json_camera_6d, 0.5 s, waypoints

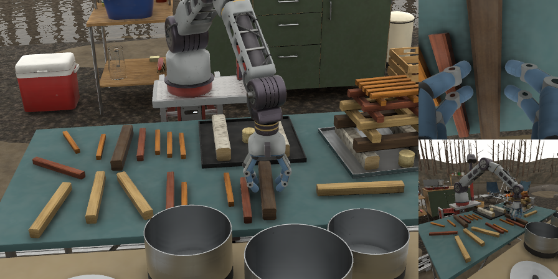R 149 112 1537, 5 90 44, 100 -2 -6, 42, tips 18 -28 147, 18 29 146, -18 29 146, -18 -29 147. Base. Camera 820, -4 -90 -44
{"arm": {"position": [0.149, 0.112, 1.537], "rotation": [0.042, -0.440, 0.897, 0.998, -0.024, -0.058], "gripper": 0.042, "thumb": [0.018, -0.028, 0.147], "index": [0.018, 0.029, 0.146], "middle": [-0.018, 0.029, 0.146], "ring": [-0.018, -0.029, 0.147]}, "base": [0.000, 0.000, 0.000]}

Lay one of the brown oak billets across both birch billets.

{"arm": {"position": [0.149, 0.114, 1.538], "rotation": [0.042, -0.440, 0.897, 0.998, -0.024, -0.058], "gripper": 0.014, "thumb": [0.018, -0.006, 0.141], "index": [0.018, 0.002, 0.138], "middle": [-0.018, 0.001, 0.138], "ring": [-0.018, 0.000, 0.138]}, "base": [0.000, 0.001, 0.000]}
